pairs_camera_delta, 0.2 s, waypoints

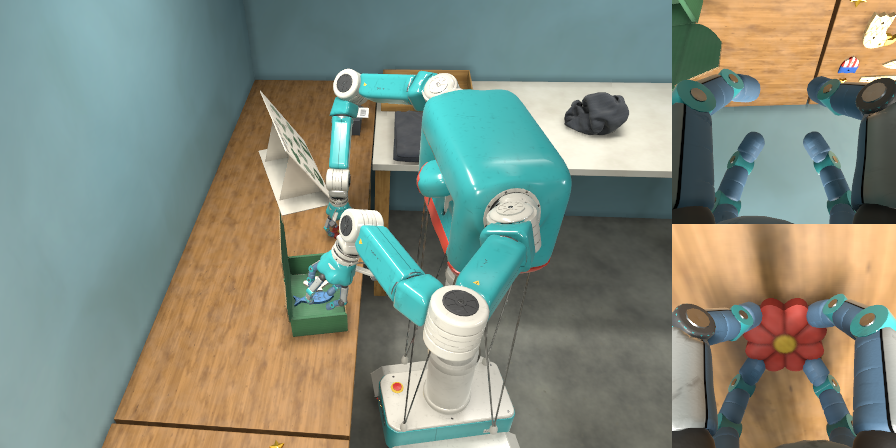R 13 22 1860, 3 74 67, -52 -56 64, 43, tips 0 -28 123, 28 0 123, 0 28 123, -28 0 123. L -32 157 1222, -38 71 59, 62 67 -41, 46, tips 0 29 123, 30 0 123, 0 -30 123, -30 0 123. Base. Camera 2102, -4 -74 -67

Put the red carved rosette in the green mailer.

R: position x=-1 y=-15 z=-14 rotation rx=+0.1 ry=-0.4 rz=-0.3 grip=-15 thumb thumb_x=+0 thumb_y=+16 thumb_z=-6 index index_x=-20 index_y=+0 index_z=-9 middle middle_x=+0 middle_y=-20 middle_z=-8 ring ring_x=+20 ring_y=+0 ring_z=-9 | L: position x=+0 y=+0 z=+0 rotation rx=+0.3 ry=+0.2 rz=-0.1 grip=+1 thumb thumb_x=+0 thumb_y=-1 thumb_z=+0 index index_x=+0 index_y=+0 index_z=+0 middle middle_x=+0 middle_y=-1 middle_z=-1 ring ring_x=+0 ring_y=+0 ring_z=+0 | base forward=-1 left=+0 turn_left=+0.0
